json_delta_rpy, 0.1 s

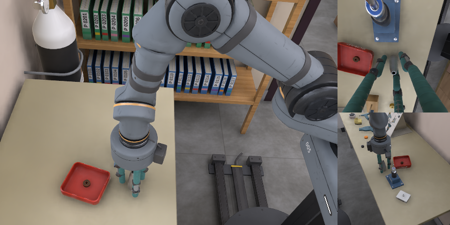R 530 -38 22, 0 0 -100, -72 -70 0, 44. Camera 511 371 781, -7 -65 -76, -100 0 10

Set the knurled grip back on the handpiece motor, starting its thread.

{"arm": {"position": {"x": -0.2, "y": -0.1, "z": -0.4}}}
